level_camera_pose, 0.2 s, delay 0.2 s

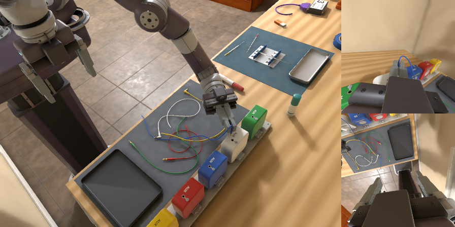R -263 341 388, 0 100 0, -72 0 -69, 94. L 103 573 405, 20 4 -98, -98 0 -20, 5. Camera 720, -9 77 63, 99 12 0
R434585347500600500428500431094 L526643351520504402402500480005

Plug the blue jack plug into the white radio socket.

L526644350520504402402500480000
